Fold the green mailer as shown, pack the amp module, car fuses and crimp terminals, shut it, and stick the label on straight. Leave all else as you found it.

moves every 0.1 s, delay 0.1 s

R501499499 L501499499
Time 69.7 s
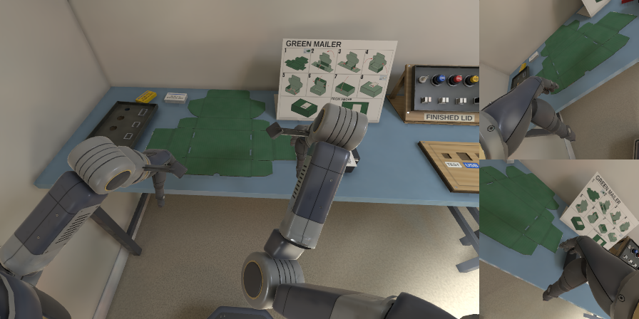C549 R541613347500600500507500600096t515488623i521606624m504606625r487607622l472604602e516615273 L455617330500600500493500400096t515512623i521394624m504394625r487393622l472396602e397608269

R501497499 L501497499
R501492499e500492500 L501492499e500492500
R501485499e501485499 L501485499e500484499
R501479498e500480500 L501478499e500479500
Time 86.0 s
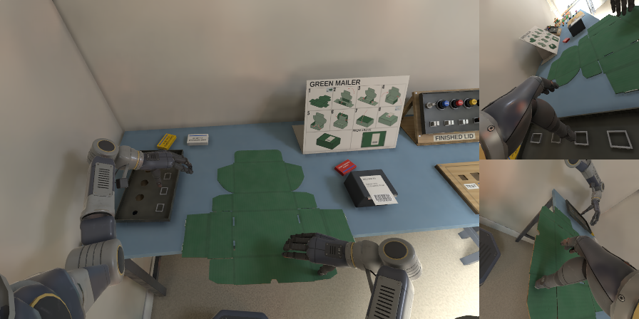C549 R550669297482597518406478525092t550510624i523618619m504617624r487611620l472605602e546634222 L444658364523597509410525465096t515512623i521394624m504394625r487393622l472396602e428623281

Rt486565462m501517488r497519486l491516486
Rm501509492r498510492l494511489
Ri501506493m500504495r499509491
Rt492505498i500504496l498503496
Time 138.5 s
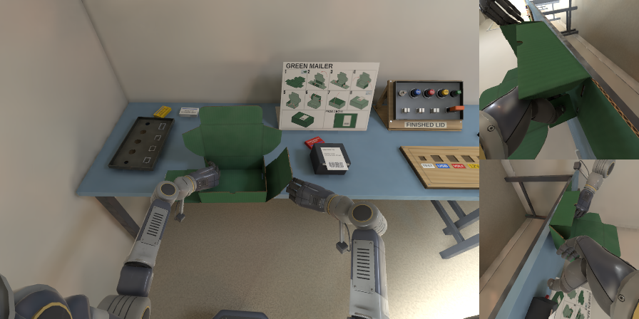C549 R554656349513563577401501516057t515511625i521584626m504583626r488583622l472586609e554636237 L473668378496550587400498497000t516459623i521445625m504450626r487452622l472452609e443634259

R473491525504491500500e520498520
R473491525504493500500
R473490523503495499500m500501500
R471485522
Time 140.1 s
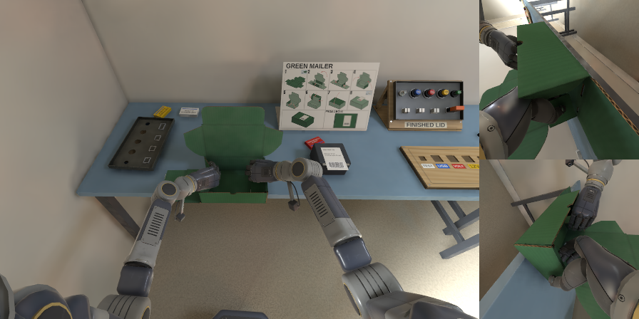C549 R521666371505581559400504502039t515519625i520573625m504573626r487574622l473575609e568627271 L473668378496549587400496497000t516459623i521445625m504450626r487452622l472452609e443634259

R505510502493500497500t500505500m500494500r500495500l500495500
R504504502t500506500m500499500r500495500l500495500
R503503501t500506500r500495500l500495500
R503502501502501502500t500506500r500495500l500495500
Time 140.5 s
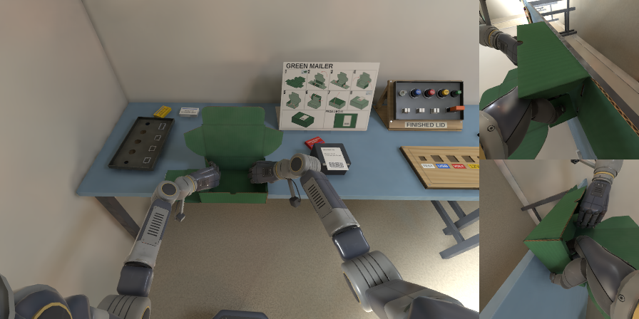C549 R524670371507585551400508501031t515525625i521573625m504569626r487567622l473569609e568625276 L473668378496549587400496497000t516459623i521445625m504450626r487452622l472452609e443634259

R503502501504501505500t500506500r500495500l500495500
R504502501506501508500t500505500r500499500l500495500
R504501501508501510500t500506500r500500499l500495500
R504501502510501511500t500506499l500495500
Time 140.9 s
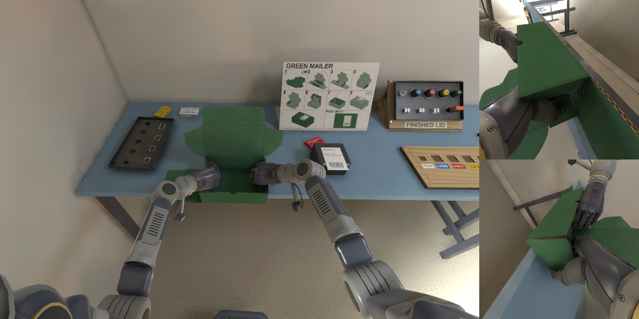C549 R524670371500582557400498502025t515532625i521574625m504570626r487566623l473563609e568627272 L473668378496549587400496498000t516459623i521445625m504450626r487452622l472452609e443634259

R504500502510501512500t500506498i500497500m500496499l500506500
R504499502509502512500t502521492i499488498m500491497r501495499
R504498503509502511500t504535483i499481495m500487495r501493498l501503499
R504498503507501507500t505539478i499479493m500486494r501491497l500501500
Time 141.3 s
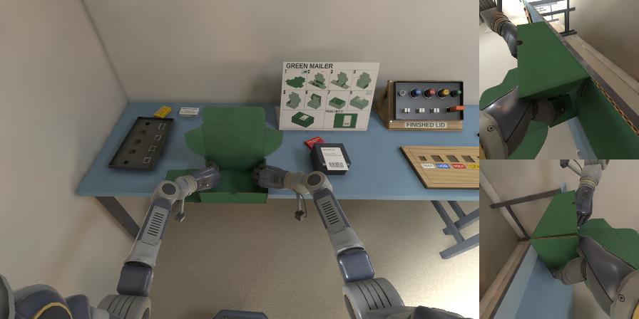C549 R525670371487573567402481502021t516535624i521571625m504570626r488568622l473567609e567630265 L473668378496549587400496498000t516459623i521445625m504450626r487452622l472452609e443634259

Rt505540478m501486495l500498500
Ri499481494
hold
Rt504540478m500486495l500498500
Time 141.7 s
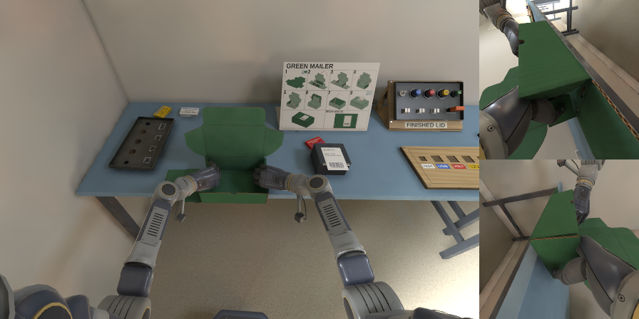C549 R525670371487571569402479503019t516535624i521569625m505569626r488568622l473566609e566631263 L474668378497549587400499497000t516459623i521446625m504449626r487451622l472452609e443634259

hold
R500501501500500500500
hold
hold
Rl501500500
